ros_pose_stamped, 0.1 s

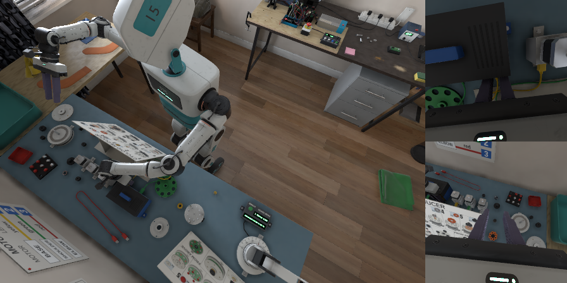R 495 -396 374, 63 21 -75, 31 -95 0, 36. L 544 19 32, 0 0 -100, 19 -98 0, 15. Base. Camera 431 517 1100, -33 -27 -91, -66 75 1
right_pose: {position: {x: 0.4947, y: -0.3956, z: 0.3743}, orientation: {x: -0.923, y: -0.149, z: -0.351, w: 0.057}}
right_gripper: {position: 0.0359}
left_pose: {position: {x: 0.5442, y: 0.0186, z: 0.0319}, orientation: {x: 0.996, y: 0.093, z: 0.001, w: 0.001}}
left_gripper: {position: 0.0149}
base: {forward: 0.0000, left: 0.0000, turn_left: 0.000}

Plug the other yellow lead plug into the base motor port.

right_pose: {position: {x: 0.4948, y: -0.3955, z: 0.3744}, orientation: {x: -0.923, y: -0.149, z: -0.351, w: 0.057}}
left_pose: {position: {x: 0.5415, y: 0.0179, z: 0.0319}, orientation: {x: 0.996, y: 0.093, z: 0.001, w: 0.003}}
left_gripper: {position: 0.0000}
base: {forward: -0.0002, left: 0.0000, turn_left: 0.000}
